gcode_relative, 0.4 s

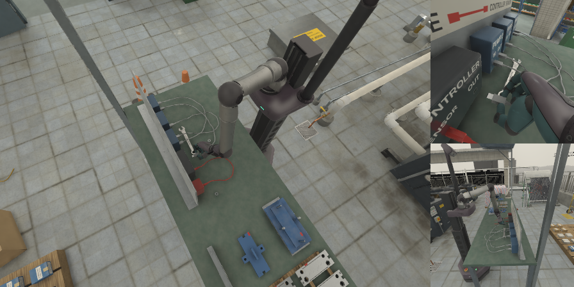R 535 57 46, 46 -3 -89, 1 -100 3, 4, tips 18 33 106, 19 59 108, 7 45 63, -10 43 55, -22 42 51. Base. Camera 732 508 1227, -25 -35 -90, -87 50 5

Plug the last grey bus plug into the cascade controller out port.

G91 G1 X8.3 Y-1.3 Z-2.0 A0.0 B0.0 C0.0 S0.0
